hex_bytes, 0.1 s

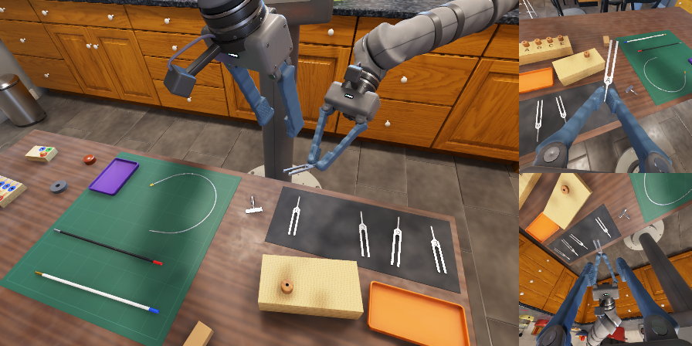R 16 261 347, 28 94 18, -75 10 66, 44. L 98 406 388, -50 62 -60, -73 6 68, 3. Camera 557, -4 74 67, 100 5 0

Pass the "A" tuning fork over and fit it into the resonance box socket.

8107E384981A7E6834A578357FA80E7E483D824FFF
